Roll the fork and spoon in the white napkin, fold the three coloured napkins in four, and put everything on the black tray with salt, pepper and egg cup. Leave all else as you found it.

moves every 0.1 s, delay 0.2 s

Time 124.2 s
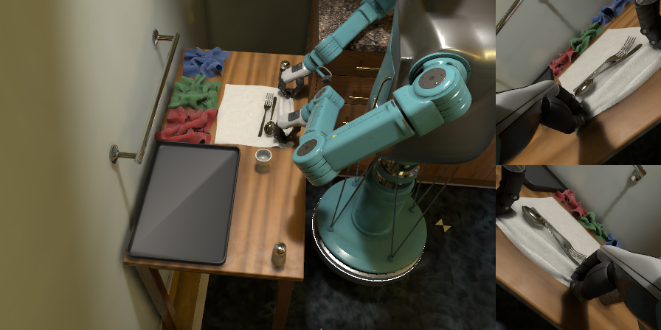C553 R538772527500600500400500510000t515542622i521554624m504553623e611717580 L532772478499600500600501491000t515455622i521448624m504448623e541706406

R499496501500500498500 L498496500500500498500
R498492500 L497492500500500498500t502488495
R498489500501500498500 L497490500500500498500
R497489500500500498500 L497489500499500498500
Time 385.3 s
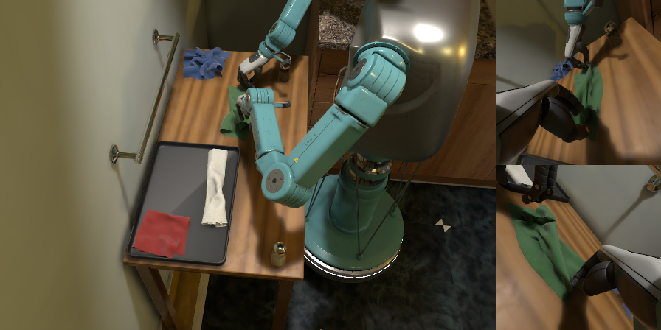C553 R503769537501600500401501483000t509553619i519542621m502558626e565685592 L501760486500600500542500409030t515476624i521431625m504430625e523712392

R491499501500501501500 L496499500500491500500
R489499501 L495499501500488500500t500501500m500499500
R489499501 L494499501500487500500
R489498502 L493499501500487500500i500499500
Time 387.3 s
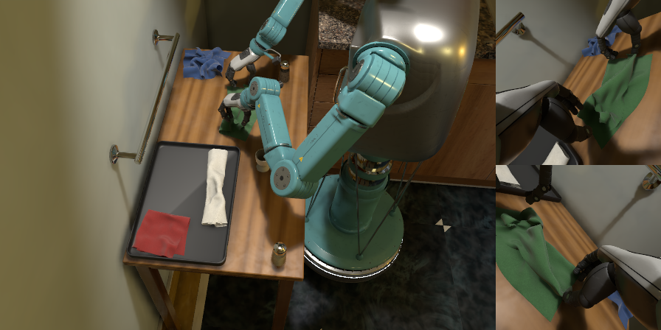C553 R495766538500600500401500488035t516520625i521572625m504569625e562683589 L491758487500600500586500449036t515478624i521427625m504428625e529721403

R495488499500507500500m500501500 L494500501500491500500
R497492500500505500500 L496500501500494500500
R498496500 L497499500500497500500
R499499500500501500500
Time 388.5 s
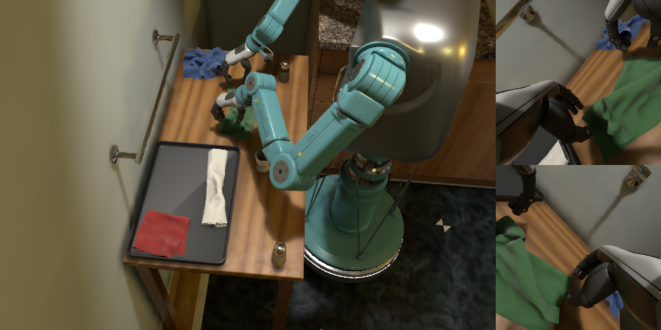C553 R490761537500600500400500504036t515521624i521572625m504573625e559681587 L486759488500600500593500464038t515479624i521426625m504427625e528722409

R492510496500505500500t500499500 L493511506500502501500t500501501
R494511498500503500500 L495511505
R496512499 L497512503
R498513500501501500500 L498512501
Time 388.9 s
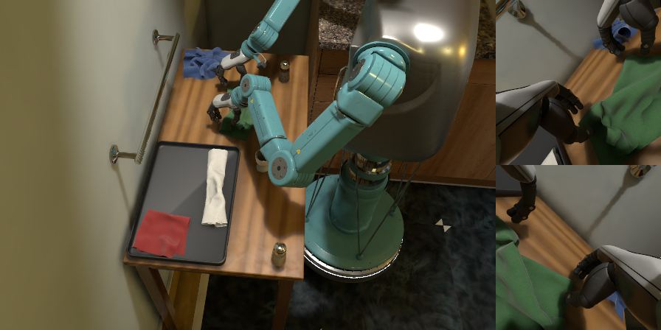C553 R487764535500600500401500512038t515520624i521573625m504574625e556685583 L483764491500600500592500462039t515480624i521426625m504426625e528722411

R500511499 L500512499
R500510499 L500510500
R500508500 L500508500
R500505501 L500505500
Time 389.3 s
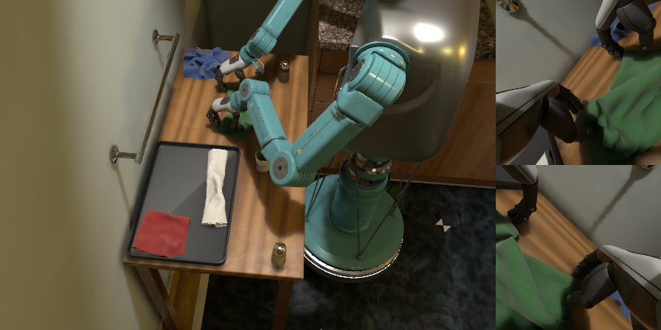C553 R486769535500600500401500513039t515520624i521573625m504574625e555688580 L482769491499600500592500462040t515481625i521426625m504426625e529723412

hold
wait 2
Rt500503500i500498500m500499500 Lt501497499i500501500m500501500
Rt501507499i500496499m500498499 Lt501493499i500503500m500502500
Rt501508499i500495499m500497500 Lt500498500i500501500m500501500
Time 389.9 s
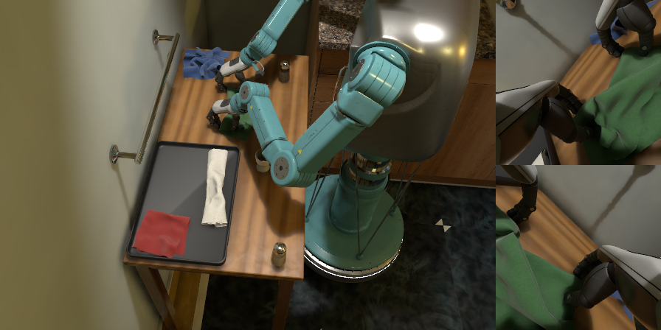C553 R486771535500600500401500513039t515520624i521573625m504574625e556690579 L482770491499600500592501462040t515481625i521426625m504426625e529724412

Lt500495500i500502500m500502500
Rt500507499i500495500m500497500 Lt500501500i499500500m500501500
Rt500506499i500495500m500497500 Lt500495499i500504499m500502499
Rt500510498i500493499m500495499 Lt501489498i500509499m500505499
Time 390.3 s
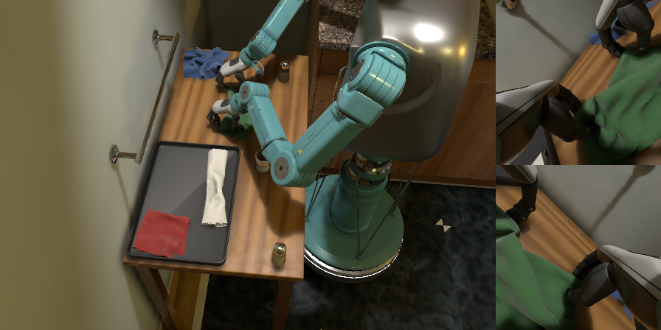C553 R486771535500600500401500513028t516527624i521569625m504571625e556690579 L482770491499600500592501462034t515476624i521428625m504427625e529724412

Ri500494499m500495499 Lt501482495i500513497m501507498
Rt500507499i500495499m500495499 Lt501484496
Rt500502500 Lt501489497i500507498m500505499
Rt500504499i500497499m500497500 Li500504500m500504500
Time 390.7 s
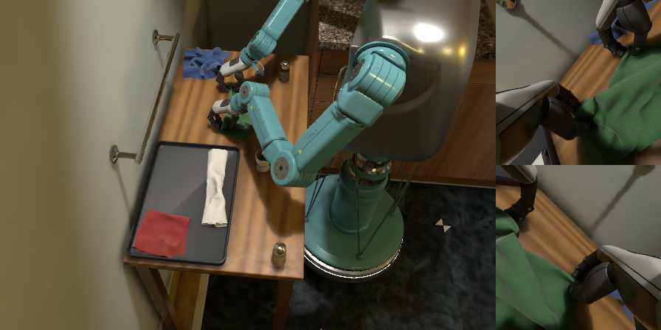C553 R486771535500600500401500513013t516536622i521562624m504567624e556690579 L482770491499600500592501462017t516466622i521437624m504432624e529724412

Rt500502500i500498500 Lt500496499i500504500m500504500
Rt500505499i500496500m500497500 Lt500496499i500504499m500504500
Lt500495499i500505499m500504500
Rt501508497i499494498m500495499 Lt500494498i499506498
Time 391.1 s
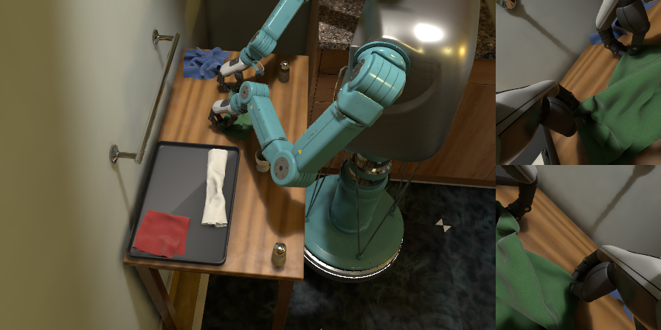C553 R486771535500600500401500513005t516540621i521558623m504563624e556690579 L482770491499600500592501462002t516457620i521443623m504438623e529724412

Rt501509497i499493498m500495499 Lt501493498m500503500
Lt501492498i499508498m500503500
Ri500492497m500497499 Lt501492497m500503499
Rt501510496i500491497m501497499 Lt501492497i500509497m500503499
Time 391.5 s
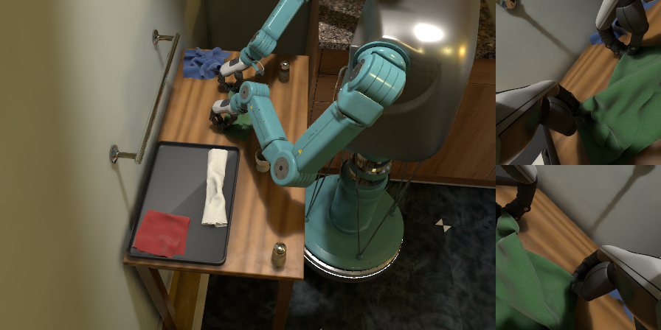C553 R486771535500600500401500513000t516543621i520556624m504558623e556690579 L482770491499600500592501462000t516456621i520443623m504442623e529724412

Lt501490496i500510497m500503499
hold
Rt501511496m500497499
Lt501489496i499510496
Ri499491496 Lm500502500
Ri499490496m500496499
Li500511496
hold
Rt502512496 Lt501489495m500502499
hold
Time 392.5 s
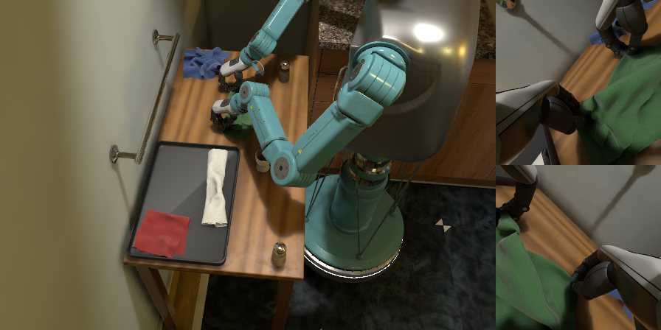C553 R486771535500600500401500513000t516543622i521556624m504556624e556689579 L482770491499600500592501462000t516456622i521443625m504446623e529724412

R500499500 Lt501488495
R501497500i500489496 L501497500
R503493500m500496498 L503493499500499500500
R505488500499499500500t501512495e501490508 L505489497
R507483500i499488496m500496499 L506485496500498499500
R508480500500498500500 L507481495500497499500
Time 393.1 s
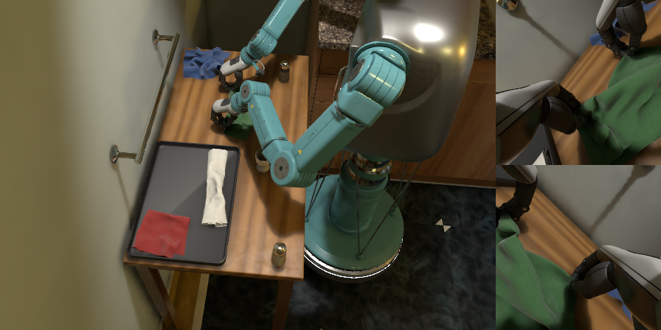C553 R487769535500600500401500513000t516543622i522556625m504556624e556688581 L483768491499600500593501462000t516456622i521443625m504446623e529724412

R510478500500498500500 L509478495
R511477500t501513494m500496498 L511478495500498500500e497497496
R512477500500499500500i498488495 L512479496500497500500
R513479500 L512480496499497500500
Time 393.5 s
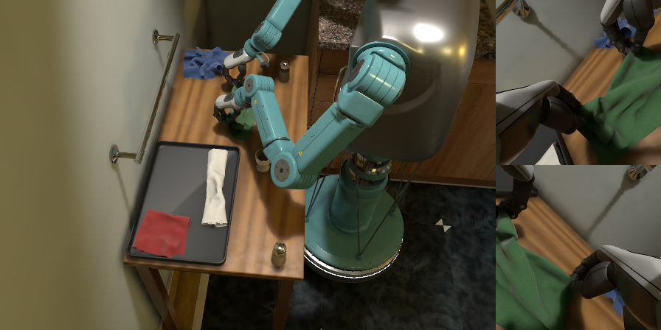C553 R490762535500600500401500511000t516543622i522556625m504555624e557684585 L486761489500600500594500465000t516456622i521443625m504446623e529723410

R514480500e505487510 L514480496499497499500
R515480499t502514495 L515480496500497500500
R516480499m501497499 L516481496500497500500
R517481499 L516481496500497500500
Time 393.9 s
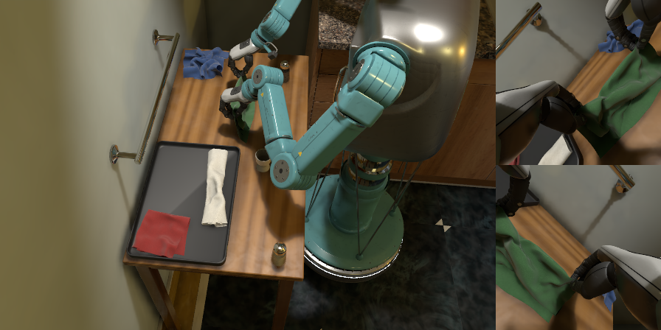C553 R495753535499600500400499510000t515543622i520556625m504554623e560679589 L491753487500600500595500469000t516456622i521443625m504446623e529723410

R516481499 L516480496
R516481499t502514494i500487495 L515480496499498499500
R515481499m500496498 L514481496499497499500
R514483499e504488506 L513483497500497500500
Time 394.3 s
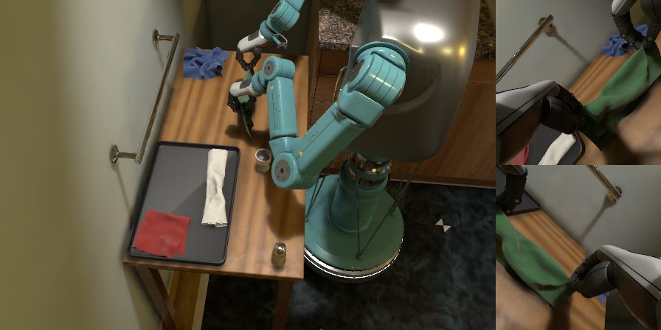C553 R502744534499600500400499510000t515543623i520556625m504554624e563675593 L498744486500600500596500472000t516456622i521443625m504446623e530724411

R511487499 L511487497500498500500
R507491499 L508491498
R504495500 L505495499
R502497500
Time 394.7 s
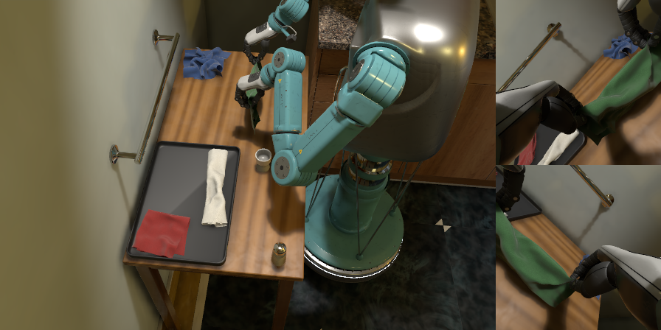C553 R508737534499600500400499510000t516543623i521556625m504554624e565671596 L503737484500600500597500476000t516456622i521443625m504446623e530724414

hold
R500500500
hold
L500499500500499500500
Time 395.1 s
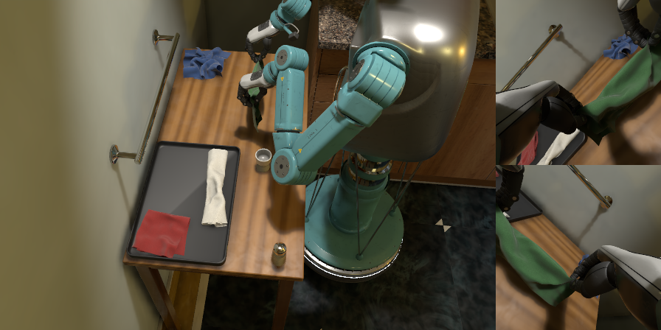C553 R509736534500600500400500510000t516543623i521556625m504554624e566670596 L504736484500600500597500476000t516456622i521443625m504446623e530724415

hold
L500500500
hold
hold
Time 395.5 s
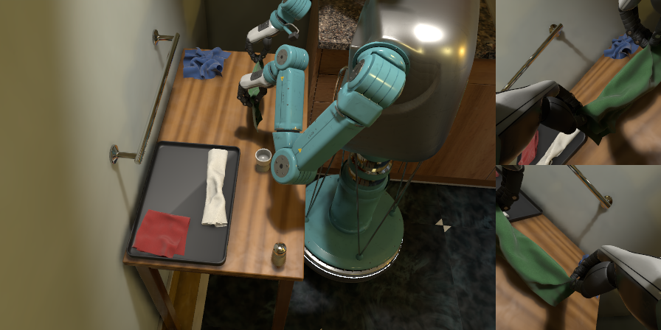C553 R509736534500600500400500510000t516543623i521556625m504554624e566670596 L504736484500600500597500477000t516456622i521443625m504446623e530724415

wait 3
R500500501 L500500499
R500500502 L500500498
R500500503 L499500497
R500500504 L499500496
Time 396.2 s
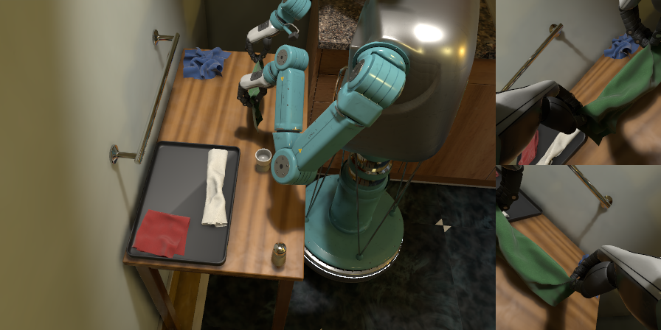C553 R509736534500600500400500510000t516543623i521556625m504554624e566670596 L504736484500600500597500477000t516456622i521443625m504446623e530724415

R500500504 L500499496
R500500503 L500499497
R500500503 L500500497
R500500503 L500500497
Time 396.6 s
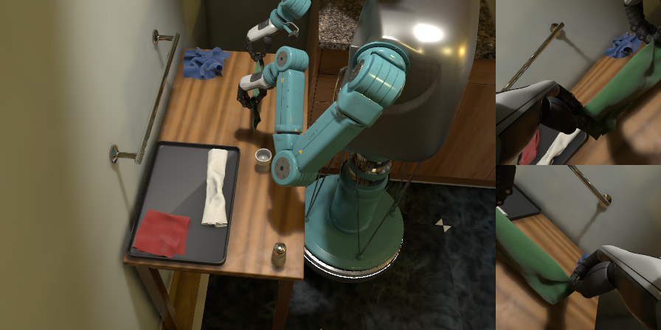C553 R509736536500600500400500510000t516543623i521556625m504554624e567670597 L504736482500600500597500477000t516456622i521443625m504446623e530724413

R501500504 L500500496
hold
R500500499 L500500501
hold
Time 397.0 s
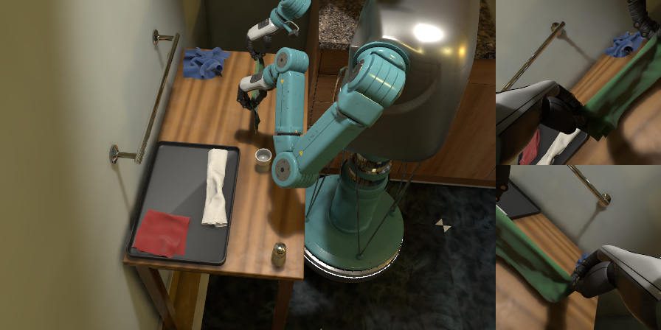C553 R510736537500600500400500510000t516543623i522556625m504554624e568670598 L504736481500600500597500477000t516456622i521443625m504446623e530724412

hold
hold
R500500500
hold
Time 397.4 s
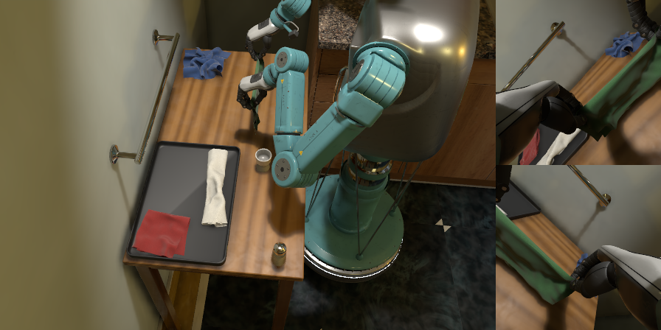C553 R509736536500600500400500510000t516543623i522556625m504554624e568670598 L504736481500600500597500477000t516456622i521443625m504446623e530724412

hold
hold
hold
hold
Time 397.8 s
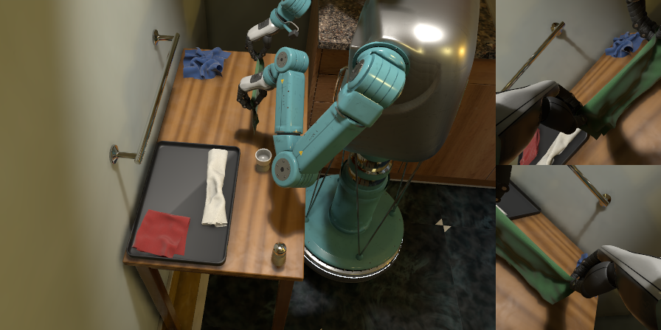C553 R509736536500600500400500510000t516543623i522556625m504554624e568670598 L504736481500600500597500477000t516456622i521443625m504446623e530724412

hold
hold
R499501500 L499502500
R497504500 L497504501
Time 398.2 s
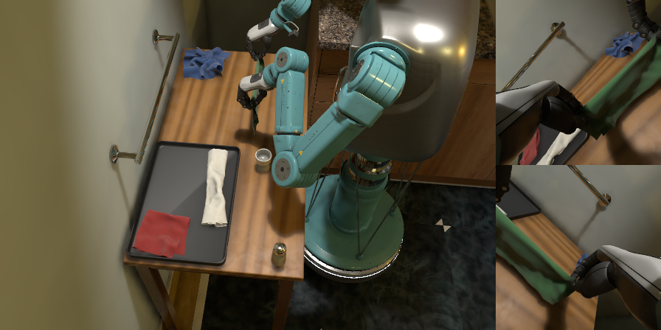C553 R509736536500600500400500510000t516543623i522556625m504554624e568670598 L504736481500600500597500477000t516456622i521443625m504446623e530724412

R495508500 L494508501
R493511500 L492511501
R490513500 L490513501500500501500
R488514500 L488514501
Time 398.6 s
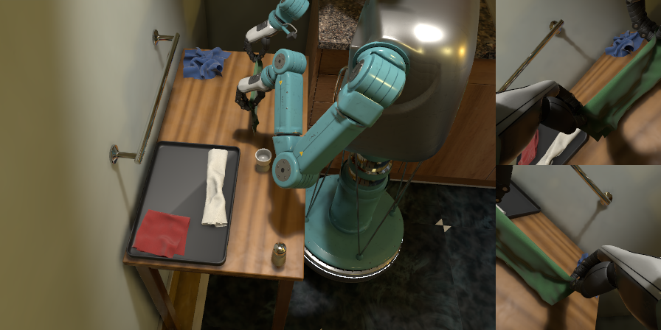C553 R507739536500600500400500510000t516543623i522556625m504554624e567671597 L502739482500600500597500477000t516456622i521443625m504446623e531724411

R486513501501500500500 L486514501
R485512501 L485512501
R484510502 L484511501
R483509502 L482510502
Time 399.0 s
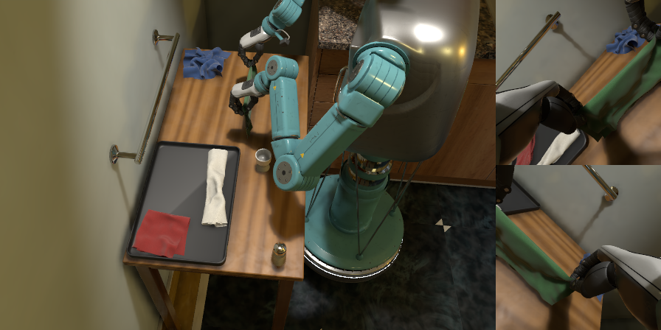C553 R503744537500600501400500510000t516543623i522556625m504554624e565674595 L497744482500600500597500477000t516456622i521443625m504446623e531724410

R482509502 L482509502
R482510501e491501492 L482509501
R483510501 L483510501
R483510502 L483510501
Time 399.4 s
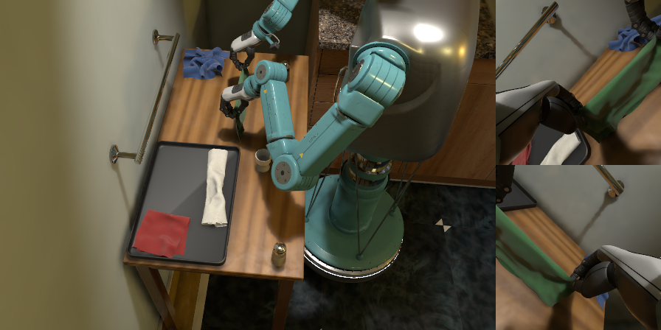C553 R495748537500600501400500510000t516543623i522556625m504554624e562676592 L490748483500600500597500477000t516456622i521443625m504446623e530724409

R484511502 L483510502
R484512501 L484511502
R484512501 L484512501
R484512501 L484512501
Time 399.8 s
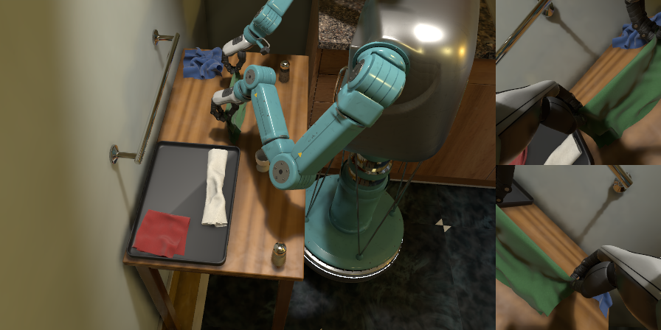C553 R488752538500600501400500510000t516543623i522556625m504554624e558677588 L483752484500600500597500477000t516456622i521443625m504446623e528723410

R485513502500500500500 L485513501
R486514502 L486514501e496497501
R487515502 L487515501
R488516501 L488515501
